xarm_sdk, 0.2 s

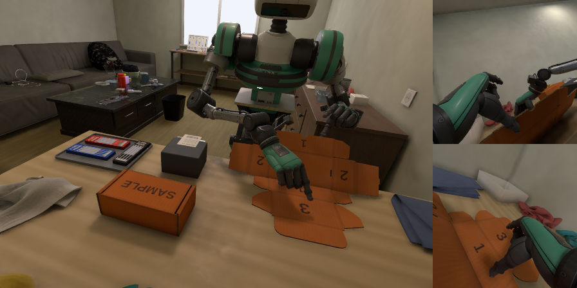R 559 134 33, 10 36 -93, 76 57 30, 71, tips 15 -12 123, 15 104 124, 6 44 74, -10 40 66, -21 39 60. L 395 198 165, 72 -53 -46, -43 18 -88, 71, tips 15 12 123, 15 -105 123, 6 -44 74, -10 -40 66, -21 -39 60. Base. Camera 1093 18 412, -86 -19 -46, -26 96 8
right.set_servo_cartesian([559.5, 134.2, 32.7, 161.8, -12.4, 130.9])
right.set_gripper_position(627)
right.move_thumb(15.5, -12.2, 123.0)
right.move_index(15.1, 103.5, 124.4)
right.move_middle(5.8, 43.8, 74.2)
right.move_ring(-9.8, 40.3, 66.5)
right.move_little(-21.1, 39.0, 59.6)
left.set_servo_cartesian([395.1, 197.8, 164.7, -117.4, -5.8, -123.2])
left.set_gripper_position(628)
left.move_thumb(14.6, 11.5, 123.1)
left.move_index(14.8, -105.0, 123.5)
left.move_middle(6.1, -43.9, 74.2)
left.move_ring(-9.8, -40.2, 66.1)
left.move_little(-21.4, -38.7, 60.2)
base.move(0.0, 0.0, 0.0)

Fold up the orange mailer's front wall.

right.set_servo_cartesian([558.9, 133.6, 19.8, 160.8, -12.4, 131.0])
right.set_gripper_position(619)
right.move_thumb(15.1, -11.0, 123.7)
right.move_index(14.9, 105.2, 124.2)
right.move_middle(5.8, 43.5, 74.8)
right.move_ring(-9.9, 40.5, 66.5)
right.move_little(-20.9, 39.0, 59.5)
left.set_servo_cartesian([379.4, 196.9, 142.4, -117.4, -5.9, -123.0])
left.set_gripper_position(603)
left.move_thumb(14.2, 9.2, 124.1)
left.move_index(14.7, -104.4, 123.6)
left.move_middle(6.3, -43.5, 74.8)
left.move_ring(-9.6, -40.1, 66.1)
left.move_little(-21.2, -38.7, 60.1)
base.move(0.1, 0.0, 0.0)
